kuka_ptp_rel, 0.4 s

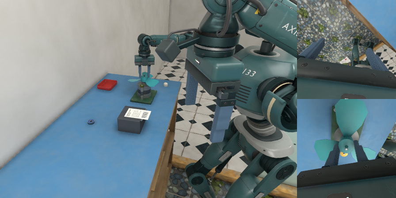R joints 104 81 -98 99 -87 96 -69, 406 -459 143, 0 0 -100, -100 6 0, 38. L joints 146 47 -120 70 120 -115 20, 441 370 415, 0 0 -100, 0 -100 0, 110. Torso joints 371. Base. Camera 605 673 635, -17 -85 -49, -98 19 1

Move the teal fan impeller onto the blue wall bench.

R: PTP_REL {A1 3.24, A2 -1.30, A3 3.64, A4 -1.71, A5 1.63, A6 6.66, A7 -0.01}
R: GRIP(35.0)
